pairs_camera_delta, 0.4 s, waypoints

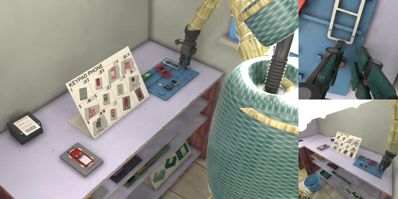R 211 -219 2124, -12 69 71, 64 -50 59, 22. Camera 1264, 1 -76 -65

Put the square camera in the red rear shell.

position x=-7 y=+7 z=+1 rotation rx=+0.0 ry=-0.1 rz=-0.1
